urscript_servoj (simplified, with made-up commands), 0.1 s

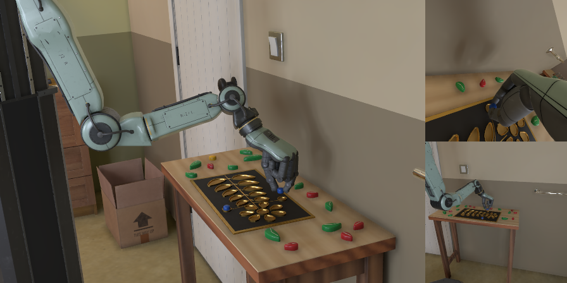R joints -45 11 93 -23 -74 39, 520 357 43, 0 1 -100, 99 11 0, 4, tips 20 39 148, 22 71 150, 8 54 76, -14 51 67. Torso joints 726. Base. Camera 1219 -773 575, -60 74 -29, 79 61 -7
servoj([-0.7876, 0.1925, 1.6167, -0.3948, -1.2978, 0.6822])
rq_move(247)
set_thumb([0.020, 0.039, 0.148])
set_index([0.022, 0.071, 0.150])
set_middle([0.008, 0.054, 0.076])
set_ring([-0.014, 0.051, 0.067])
set_torso([0.726])
set_base([0.000, 0.000, 0.0000])

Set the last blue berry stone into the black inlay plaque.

servoj([-0.7852, 0.1925, 1.6073, -0.3940, -1.2882, 0.6831])
rq_move(255)
set_thumb([0.020, 0.045, 0.147])
set_index([0.023, 0.064, 0.148])
set_middle([0.008, 0.053, 0.077])
set_ring([-0.013, 0.051, 0.067])
set_base([0.000, 0.000, 0.0001])
